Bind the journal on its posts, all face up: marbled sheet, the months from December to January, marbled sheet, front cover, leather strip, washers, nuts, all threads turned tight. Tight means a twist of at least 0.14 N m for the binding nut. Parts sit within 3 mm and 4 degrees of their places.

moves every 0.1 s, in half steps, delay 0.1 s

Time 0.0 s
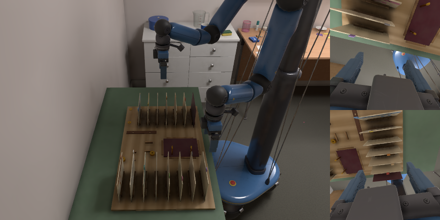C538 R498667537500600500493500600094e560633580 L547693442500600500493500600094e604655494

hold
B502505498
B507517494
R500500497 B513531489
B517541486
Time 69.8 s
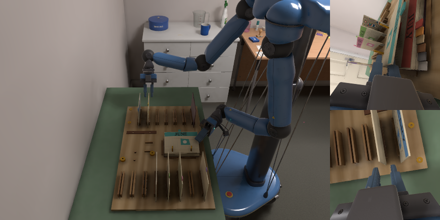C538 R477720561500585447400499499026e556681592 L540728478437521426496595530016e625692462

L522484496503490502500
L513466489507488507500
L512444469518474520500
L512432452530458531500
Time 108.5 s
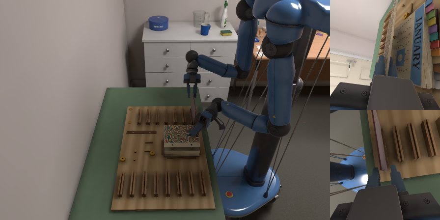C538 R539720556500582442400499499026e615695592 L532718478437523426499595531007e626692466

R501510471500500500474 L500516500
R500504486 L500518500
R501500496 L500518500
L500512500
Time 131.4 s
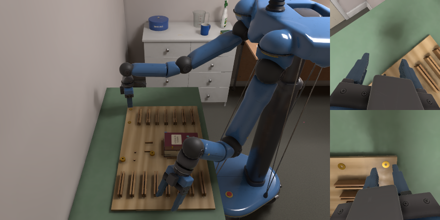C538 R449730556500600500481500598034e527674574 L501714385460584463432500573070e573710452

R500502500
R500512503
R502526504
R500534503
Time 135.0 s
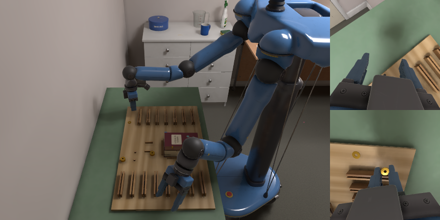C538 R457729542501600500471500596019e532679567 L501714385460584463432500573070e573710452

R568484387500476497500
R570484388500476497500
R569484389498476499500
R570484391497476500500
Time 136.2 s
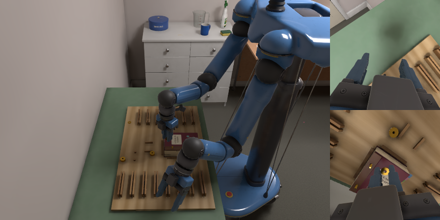C538 R505718471501600500426501567019e554676531 L501714385460584463432500573070e573710452

R516496482
hold
hold
hold
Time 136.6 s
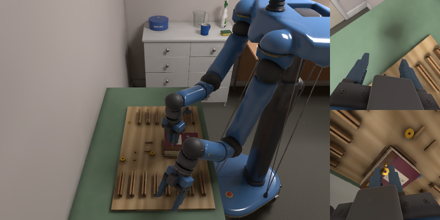C538 R509717465500600500423500564019e557674528 L501714385460584463432500573070e573710452

R500508503
R499516504
R498522503
R498526503
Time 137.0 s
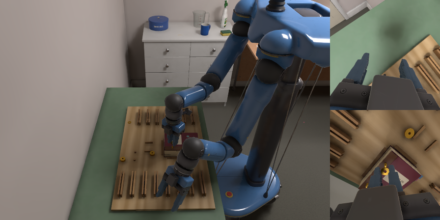C538 R509719466500600500423500564019e557675528 L501714385460584463432500573070e573710452

R500520503
R502512501
R501510498
R500512500
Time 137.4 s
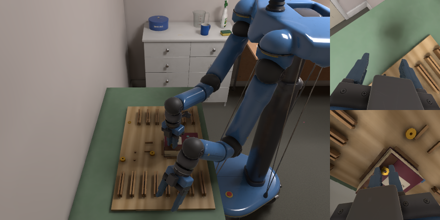C538 R509723466500600500423500564019e557676529 L501714385460584463432500573070e573710452

R500512500
R500512500
R500510500
R500506500
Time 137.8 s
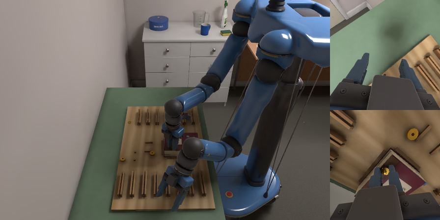C538 R509726466500600500423500564019e557677529 L501714385460584463432500573070e573710452

hold
hold
R502500501500500500510
hold
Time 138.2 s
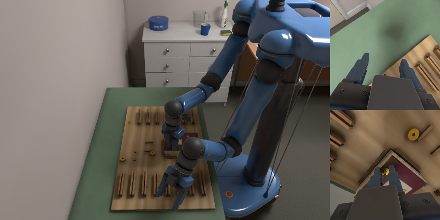C538 R509727466500600500423500564019e557677529 L501714385460584463432500573070e573710452

hold
R500500500
hold
hold
hold
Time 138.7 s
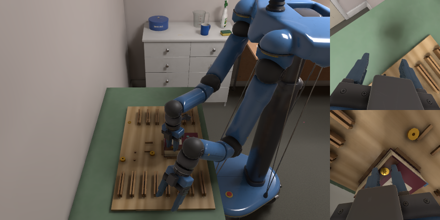C538 R509727466500600500423500564029e557677529 L501714385460584463432500573070e573710452

hold
R500482500
R497458500497500500500
R484424498488498504500
R471396496478498507500 L500500503500502500464
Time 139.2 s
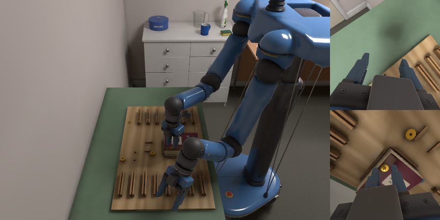C538 R509720466500600498423501563029e557676529 L501714385460584463432500573070e573710452

R461380499473498508500 L493502517501504498500
R458374500469496510500 L483504537501508496500
R456372503467494511500 L470508570501514491500
R458372507467494511500 L459514596504520488500
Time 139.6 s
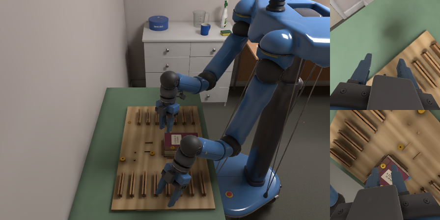C538 R500694465493597476421509560029e552675532 L499715391461585465435501576052e572710453

R461370514466494513500 L453516611505524486500
R463372521465494515500 L451516617505526486500
R466374530462494515500 L451516620503526485500
R472380544460492518500 L451516620504526483500
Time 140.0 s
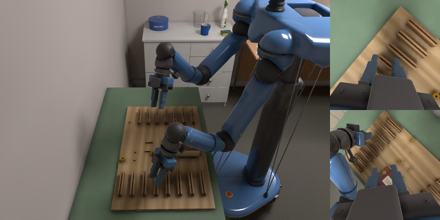C538 R491665469485586451417516553029e545670536 L488719416465590474451505587034e568711461

R481394568462492522500 L451516620506526485500
R496418593465492525500 L451516620505526486500
R510460610470492525500 L451516620503526485500
R521498618477494523500 L454514620503526485500
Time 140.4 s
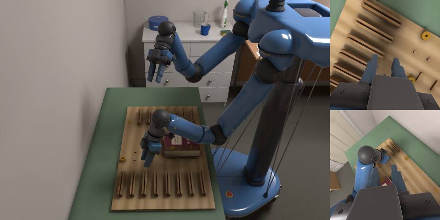C538 R489644486475565428411514544029e538673547 L477723442471594483470507595034e561709470

R528528620484496518500 L456514621505528486500
R530550617491498513500 L456514621504528488500
R530568610496500509500 L457514619504526488500
R528578606500502507500 L459514620503526485500
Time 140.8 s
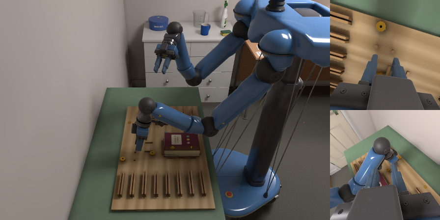C538 R494651512469553421409506540029e541691567 L467726469479597491491508599034e552704479

R524586601502502504500 L460512621503526485500
R519592597503502502500 L462510623503526485500
R516598595506504499500 L465508622505526486500
R516600592507504497500 L466508621505526486500
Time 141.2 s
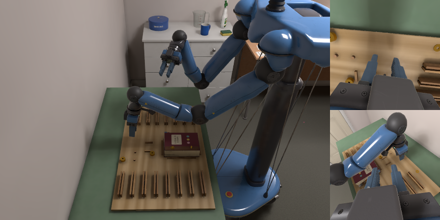C538 R499669534465553422409502542029e555707583 L458729497490599496511505599034e542695490

R513602588508504496500 L468508617504526488500
R512604587508506496500 L471506607504524491500
R507606586509508494500 L480504579503516492500
R507606583510508493540 L488502548502510497500
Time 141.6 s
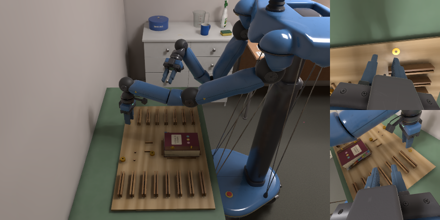C538 R502692554463557427411502546029e574717593 L452731521499600499530501595034e531679502

R505606582511508491540 L495500521
R501608582511510491540
R498608582511512491540
R493606586514516490529 L498500499
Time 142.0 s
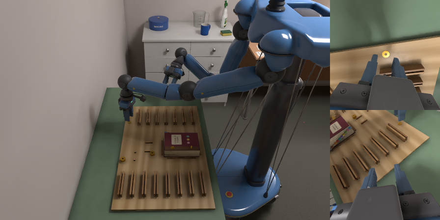C538 R503716573463565434415504552049e588721596 L451731526500600500533500594034e528672505

R482600590516524487500
R467584592516532487500
R439528582517550490500
R415468572519566491500
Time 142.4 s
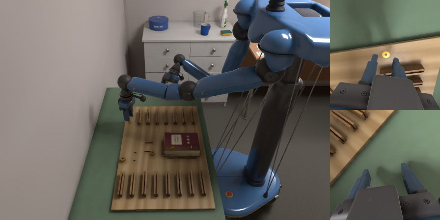C538 R497736592457575450428505569070e593722596 L451731526500600500533500594034e528672505

R400438569514576490500
R396432566510580490500
R396432549506578492500
R403432527503572495500
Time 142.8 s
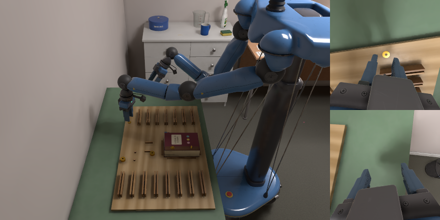C538 R476724607445582486476501597070e577718599 L451731526500600500533500595034e528672505

R426444511502554497500
R454460502501534498500
R478478499500516500500
hold
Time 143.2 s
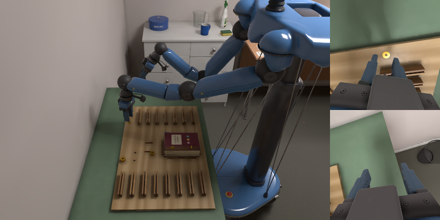C538 R462714610446584506511500599070e560711598 L451731526500600500533500595034e528672505

R500498500
hold
L500502500
L500512503
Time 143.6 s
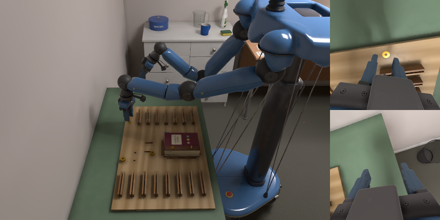C538 R462714610446584506512500599070e559710598 L451731526500600500533500595034e528672505

L501522506
L499528504
R500500500 L499530502
L500526500
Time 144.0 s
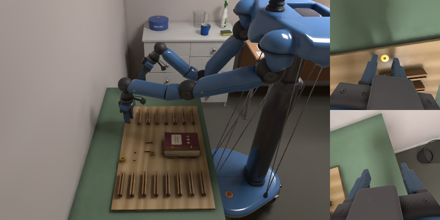C538 R462714610446584506512500599070e559710598 L451736526500600500533500595034e528671506

L503518500
L500510500
L500506500
hold
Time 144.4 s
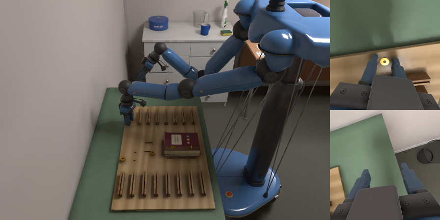C538 R462714610446584506512500599070e559710598 L451739526500600500533500594034e527669506

hold
L500506500500500500466
hold
hold
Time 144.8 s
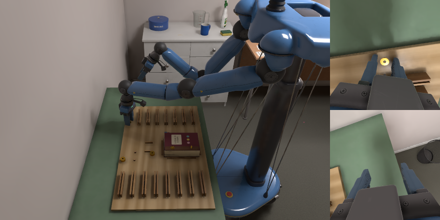C538 R462714610446584506512500599070e559710598 L451739526500600500533500594034e527669506

hold
hold
hold
hold
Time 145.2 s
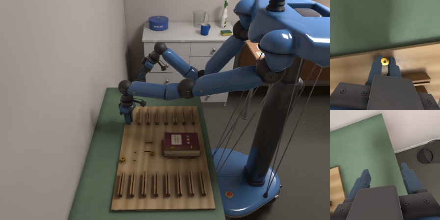C538 R462714610446584506512500599070e559710598 L450739526500600500533500594018e527669506

hold
R500496500 L502504501
R500490500e500488500 L502496501e499486502
R500478500e501476498 L500484500e497470500
R500468500e500466500 L500466500500500500500e498462499
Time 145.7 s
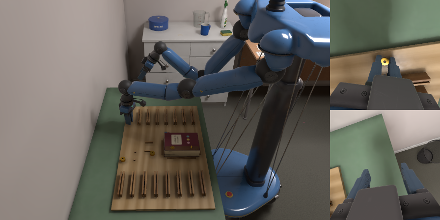C538 R462713610446584506512500599070e559709598 L451739527500600500533500594018e527668506

R501458498e498460499 L503454500e500462500
R501448498e496456499 L501446498e501462498
R500446500e494456501 L501448498e503464500
R500454500e497458500 L501456498e501462498
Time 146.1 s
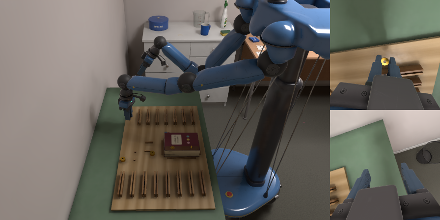C538 R462704610446584506512500599070e558700598 L451730527500600500533500594018e527660506

R500460500e500460500 L500460500e500458500
R500460500e500460500 L502460501e500460500
R502458501e500460500 L502458501e500460500
R502460501e500460500 L500460500e500458500
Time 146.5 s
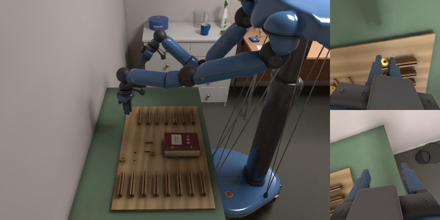C538 R461694610446584506512500599070e558691598 L451720526500600500533500594018e527651506

R500460500e500460500 L500460500e500460500
R500462500e501460498 L501462498e500460500
R500458500e500458500 L501458498e500458500
R500458500e500458500 L500458500e500458500
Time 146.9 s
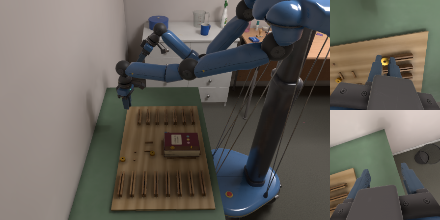C538 R462685610446584506512500599070e558682598 L451711526500600500533500594018e527642506

R500458500e498460499 L502458501e500460500
R501458498e500460500 L502458501e500460500
R501460498e501460498 L500460500e500458500
R502460501e501460498 L500460500e500458500
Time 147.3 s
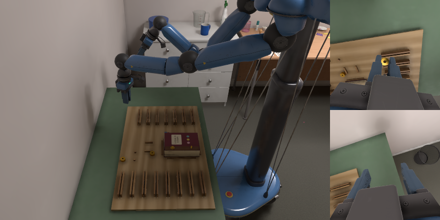C538 R461676610446584506512500599070e558673598 L451702526500600500533500594018e527633506

R502462501e503460500 L501462498e500458500
R500468500e506462499 L500468500e497452500
R500478500e506472499 L500478500e497462500
Re503488500 Le500484500
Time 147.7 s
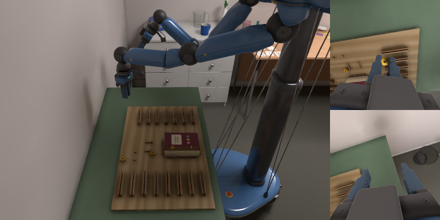C538 R461668610446584506512500599070e559664598 L451694526500600500533500594018e527623506

hold
L500498500
hold
hold
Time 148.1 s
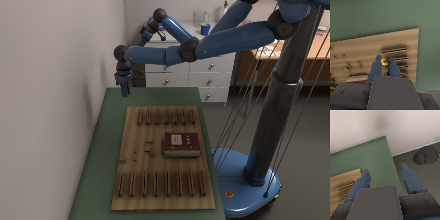C538 R461667610446584506512500599070e559662598 L451693526500600500533500594018e527621506

L513504489500498500500
L526512477500496497500
L545520461500492497500
L556522452500488497500
